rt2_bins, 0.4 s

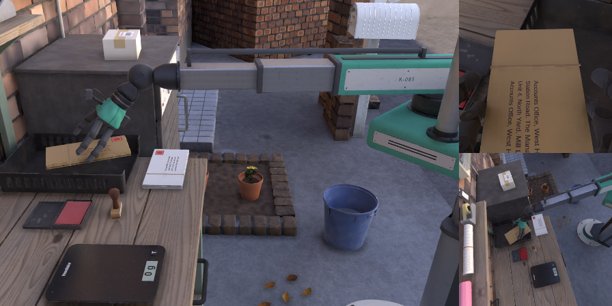R 667 826 119, 28 64 -71, 91 -41 -1, 110, tips 18 -62 146, 18 63 146, -18 63 150, -18 -63 150. Camera -395 1317 674, 63 -63 -46, -70 -71 2

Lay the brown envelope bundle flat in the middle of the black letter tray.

0 182 135 127 127 128 70 33 128 128 128 128 128 128 128 128 128 128 128 128
